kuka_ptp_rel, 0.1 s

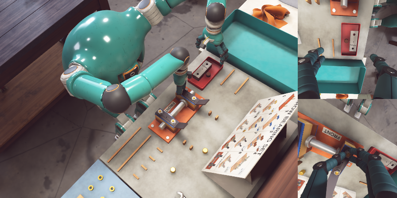R joints 147 39 -94 104 -61 74 150, 399 51 101, 0 1 -100, -48 88 1, 7, tips 0 -13 145, 12 12 146, -12 10 146. L joints 138 87 -83 117 -62 97 -121, 421 236 175, -1 0 -100, -100 4 1, 115, tips 0 66 145, 12 -65 147, -12 -65 147. Torso joints 367. Base. Camera 816 -483 1209, -39 32 -86, 76 64 -11

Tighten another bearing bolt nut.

R: GRIP(0.0)
L: GRIP(115.1)
